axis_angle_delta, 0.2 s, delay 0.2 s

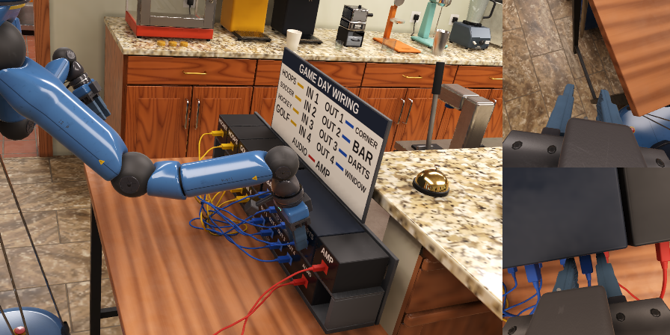R 712 -414 949, 36 0 -93, 0 -100 0, 28. L 382 443 913, 54 -29 -79, -47 -88 0, 34. Base. Camera 124 -1350 1662, 38 81 -44, 92 -36 14

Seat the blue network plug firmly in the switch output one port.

right position: -5.9 -0.3 3.0; rotation: -0.23 -0.61 0.75 5.3; gripper: 3.4
left position: 0.0 0.0 0.0
base: 0.0 0.0 0.0
